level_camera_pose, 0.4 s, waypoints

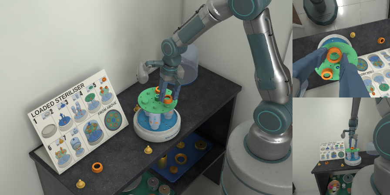R 59 1072 1245, -16 99 -5, -94 -16 -30, 40. Base. Camera 2101, -1 65 76, 100 1 0
R515768561484599495406484470040 B500500500

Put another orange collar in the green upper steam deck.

R515770562485599496406484470038
